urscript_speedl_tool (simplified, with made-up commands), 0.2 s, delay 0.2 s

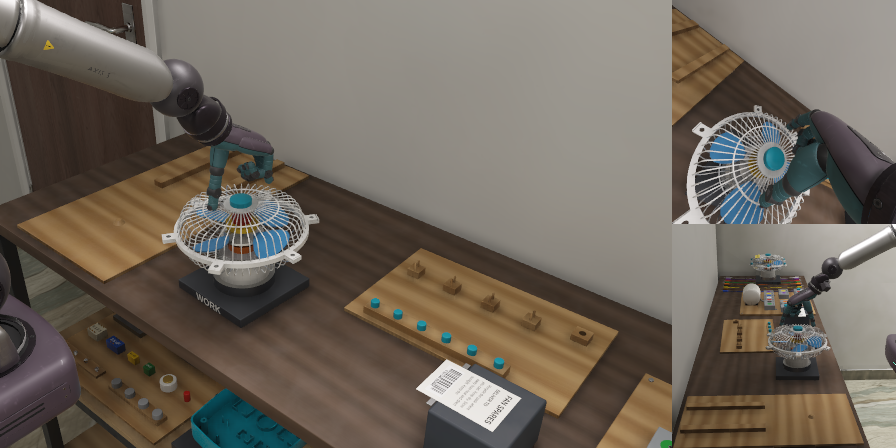R -134 556 1018, 2 100 1, 68 -2 73, 72, tips 15 -12 123, 16 105 124, 6 43 77, -10 40 66, -22 39 59. Base. Camera 751, 2 52 86, 100 -3 0

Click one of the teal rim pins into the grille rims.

speedl(in_tool([-0.028, 0.016, -0.054, 0.00, 0.00, 0.00]), a=5)
rq_move(123)
set_thumb([-0.001, 0.080, 0.008])
set_index([-0.005, -0.088, 0.010])
set_middle([0.000, 0.000, 0.000])
set_ring([0.000, 0.000, 0.000])
set_little([0.000, 0.000, 0.000])
set_base([0.000, 0.000, 0.00])
